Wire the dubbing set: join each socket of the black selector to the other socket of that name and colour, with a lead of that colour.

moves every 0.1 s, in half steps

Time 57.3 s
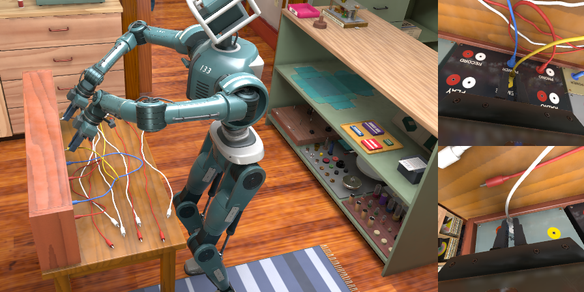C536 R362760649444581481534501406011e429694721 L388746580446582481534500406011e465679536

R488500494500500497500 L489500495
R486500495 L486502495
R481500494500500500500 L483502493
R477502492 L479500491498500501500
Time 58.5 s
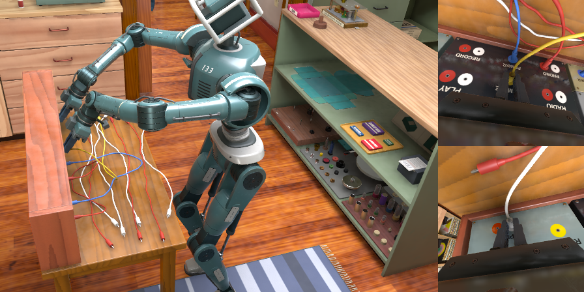C536 R357761647446582481534501406011e426695716 L383747578447583481534500406011e463681538

R497500500500500500510 L497498500500500503510
R500500500500500500506 L500498500501500502507
hold
hold
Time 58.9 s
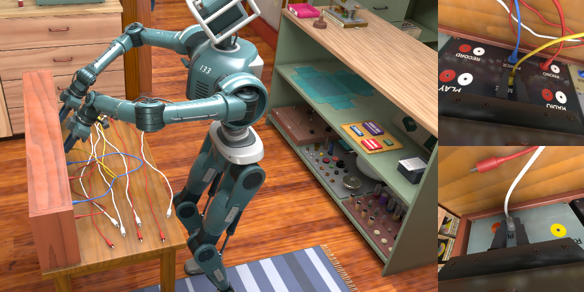C536 R356761647446582481534501406017e426695717 L383747578447583481534501406012e464680537

L499500498498500501500
hold
hold
R501496502e498490501 L503494500
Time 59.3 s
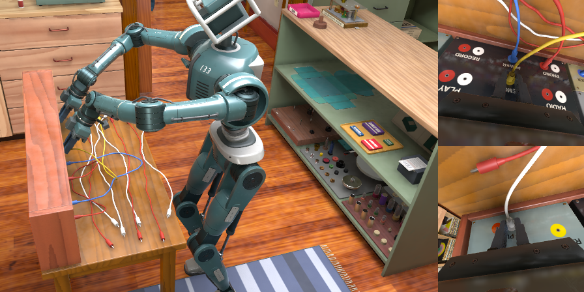C536 R357761647446582481534501406017e427695717 L383747578447582481534500406018e464680537

R504488502 L506488501e502486499
R510478503500502500500 L512480499
R515474504500506500500 L519476496500496500500
R520480508500514500500 L535484480500486500500
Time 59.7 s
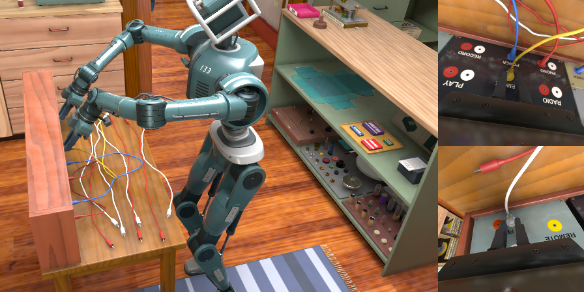C536 R359757648445582482532501405017e427692719 L386743578447582480535500406018e465677536

R521486509500522500500 L548496458500476500500
R524494510500530500500 L562508438500468500500
R526500508500536500503 L571516427500464500503
R523504508500540500500 L575520423500458500500
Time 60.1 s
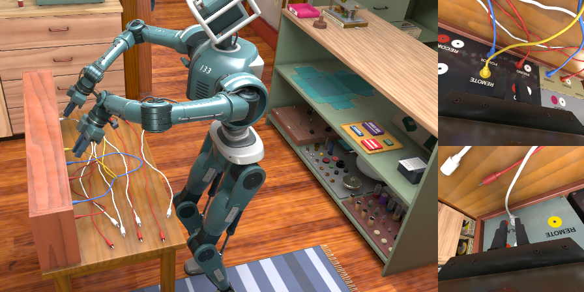C536 R363755650443582493513501401017e427692719 L398744566452582470554500416021e470675528

R519506509500544500500 L575520423500454500500
R512506506500548500500 L575520423500448497500
R508504504500552500500 L575520426500446497500
R507502503500554500500 L575522426500446500500
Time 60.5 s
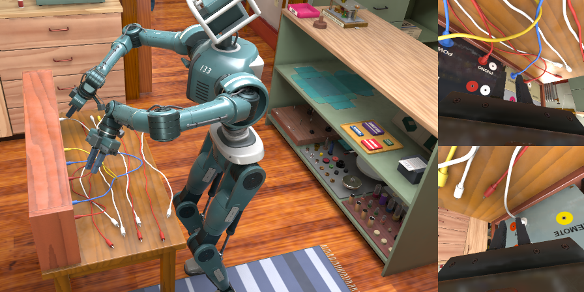C536 R366756651444582513478501402020e424694712 L413748550466583455580500440021e476676520

R510504503500552500500e480506452 L577520425500446500500
R510504503500552500500e482504451 L577520425499446498500
R511502505500550500500 L576520428499446498500
R514504505500548500500 L576520428500448500500
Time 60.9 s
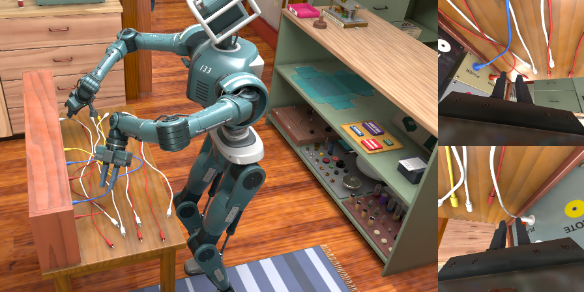C536 R368757652453582533444501417020e420696703 L429752535486582445597500475021e483679512

R516504505500548500500 L578520427500450500500
R519504506500548500500 L577520425500452500500
R519504506500546500500 L577520425500452500500
R516504505500544500500 L574518429500452500500
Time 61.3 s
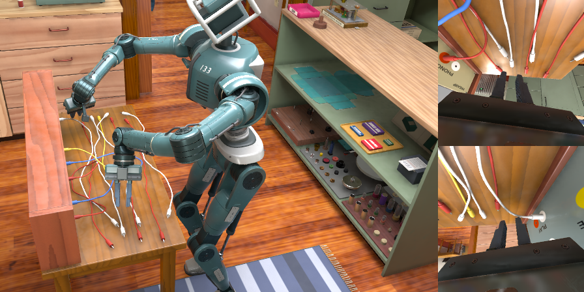C536 R372758653467582547419500441020e419699696 L445756519506582444599500511021e494682504

R515504504500542500500e496504474 L569516438499456498500
R512504503500532500500 L552512453499468498500
R508500501500520500500 L534510468500478500500e526500488
R506500501500510500500 L517504485e508496497
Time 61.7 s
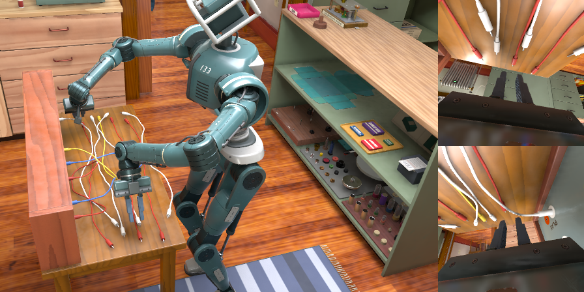C536 R375758654479582553408500462020e418700691 L457759508520582447594500535021e503683500

R501500502
L498500501500500500500
hold
R498500501
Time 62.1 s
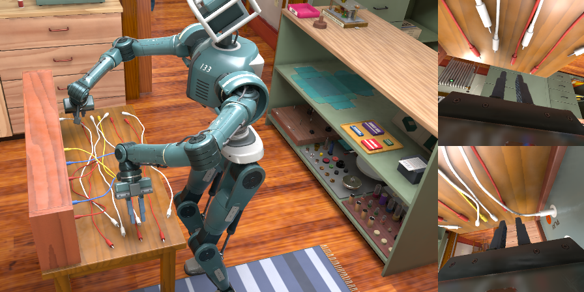C536 R375758654479582553407500464020e418699691 L457759508521582447593500537021e503683500

R497498512 L500502500
R495498528 L500506500
R491500549500498500500 L500514500
R490506561 L500520497
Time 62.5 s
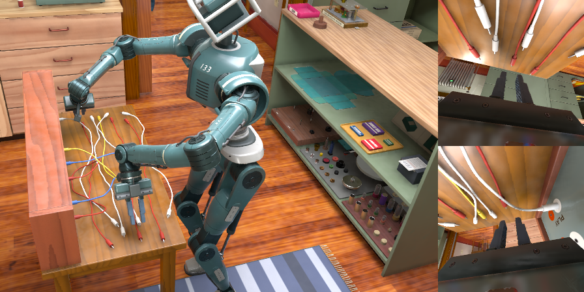C536 R374758659479582553407500463020e419699696 L457761508521582447593500536021e503683500

R494522549 L500526497
R497538527 L502528499502502499500
R499548508500498500500 L502530499
R500548500 L500526497
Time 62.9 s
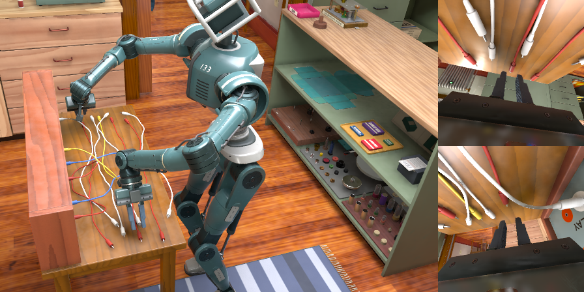C536 R373765666479582553407500462020e421702700 L457766507521582447593499536021e502686500

R504542495 L502522499
R504530492e499508488 L502518499
R507516485 L502516496
R510506476 L502512496
